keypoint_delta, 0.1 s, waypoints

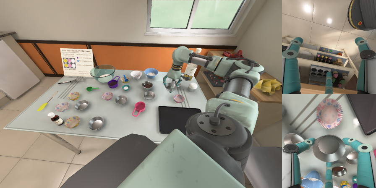R 221 459 540, 0 100 0, -96 0 -29, 80, tips 0 -49 147, 41 24 147, -41 24 147. L -505 405 -447, 0 100 0, 77 0 64, 142, tips 0 82 147, 71 -41 147, -71 -41 147. Base. Head -40 45. Camera 546, 0 70 71, 100 0 0

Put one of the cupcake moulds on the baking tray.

R578496388487500495515500506t500501500i497498500m503498500 L499500500500500501502501499 E504499
